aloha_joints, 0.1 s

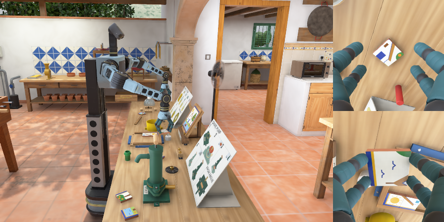R joints 78 64 -101 88 -95 67 0, 478 -375 112, 0 0 -100, -91 -42 0, 52, tips 19 -34 131, 19 34 131, -19 34 131, -19 -34 131. L joints 81 77 -112 61 -76 63 10, 404 613 110, -1 -1 -100, 87 50 -1, 66, tips 19 41 131, 19 -41 131, -19 -41 131, -19 41 131. Torso joints 799. Base. Camera 599 -1917 706, -7 96 -29, 100 7 1
[1.418, 1.346, -1.948, 1.060, -1.320, 1.105, 0.181, 0.59, 0.019, 0.041, 0.131, 0.019, -0.041, 0.131, -0.019, -0.041, 0.131, -0.019, 0.041, 0.131, 1.359, 1.116, -1.771, 1.533, -1.660, 1.177, 0.007, 0.47, 0.019, -0.034, 0.131, 0.019, 0.034, 0.131, -0.019, 0.034, 0.131, -0.019, -0.034, 0.131, 0.799, 0.000, 0.000, 0.000]

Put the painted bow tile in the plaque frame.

[1.421, 1.350, -1.948, 1.068, -1.325, 1.105, 0.186, 0.60, 0.019, 0.041, 0.131, 0.019, -0.042, 0.131, -0.019, -0.042, 0.131, -0.019, 0.042, 0.131, 1.359, 1.116, -1.771, 1.531, -1.658, 1.177, 0.004, 0.33, 0.019, -0.023, 0.129, 0.019, 0.017, 0.128, -0.019, 0.017, 0.128, -0.019, -0.017, 0.128, 0.799, 0.001, 0.052, -0.077]
